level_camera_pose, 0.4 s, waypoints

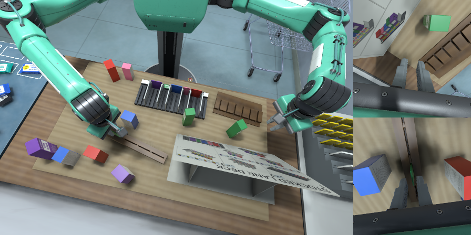R -203 621 203, 0 100 0, -42 0 -91, 18. L 384 531 208, 0 100 0, -26 0 96, 18. Base. Camera 728, 6 92 39, 100 -7 0
R449655301500600500458500409018 L596633302500600500474500596018 B500500500

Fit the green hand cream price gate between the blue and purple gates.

R449663301500600500458500409018
